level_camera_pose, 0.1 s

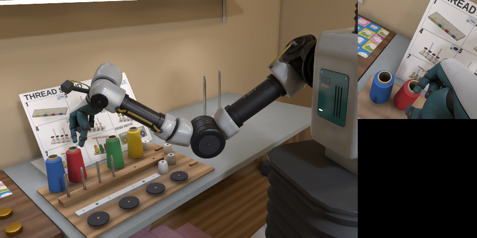R -314 368 873, -18 97 -17, -68 0 73, 12, tips 15 28 124, 16 66 126, 6 43 74, -10 40 66, -21 39 60. Base. Camera 523, -2 34 94, 100 5 0
R421592468482597483432500573012t500500500i500500500m500500500r500500500l500500500 B500500500

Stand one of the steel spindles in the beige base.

R420593465485598485430500571013t500499500i500501500m500500499
